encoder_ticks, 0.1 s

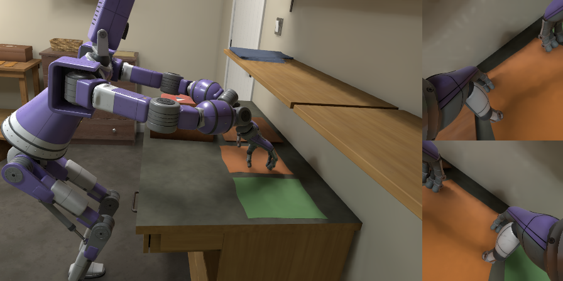R joints 118 34 -90 63 65 -52 38, 731 -209 23, 2 0 -100, 100 1 2, 58, tips 15 11 124, 21 83 125, 4 84 126, -13 84 122. L joints 113 2 -80 47 47 -64 51, 728 -21 24, 2 0 -100, -100 -1 -2, 57, tips 15 -11 124, 21 -83 125, 4 -83 126, -13 -83 122. Torso joints 312. Base. Camera 355 -1345 585, 15 91 -38, 99 -12 9
3387,2431,1019,2765,2786,1454,2478,58,15,11,124,21,83,125,4,84,126,-13,84,122,3337,2069,1141,2583,2578,1321,2633,57,15,-11,124,21,-83,125,4,-83,126,-13,-83,122,312,0,0,2048

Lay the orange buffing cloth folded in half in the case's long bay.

3382,2429,1019,2762,2784,1459,2478,58,15,11,124,21,83,126,4,84,126,-13,83,122,3333,2067,1141,2579,2575,1325,2634,58,15,-11,124,21,-83,125,4,-83,126,-13,-83,122,312,0,0,2048
